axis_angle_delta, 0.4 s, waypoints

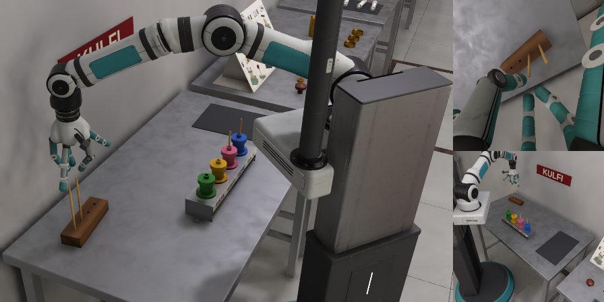R 333 658 230, 0 -1 -100, 72 70 -1, 20, tips 0 -18 147, 111 -36 131, 11 15 147, -10 14 146, -111 -36 131. Base. Camera -965 883 1123, 74 -39 -55, -44 -90 4

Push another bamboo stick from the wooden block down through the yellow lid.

position: 0.0 0.0 -4.6; rotation: 1.00 -0.03 0.01 0.6; gripper: 1.9; thumb: 0.0 0.1 0.0; index: 0.2 -0.1 -0.2; middle: 0.0 0.0 0.0; ring: 0.0 0.0 0.0; little: -0.3 -0.1 -0.3
base: 0.0 0.0 0.0
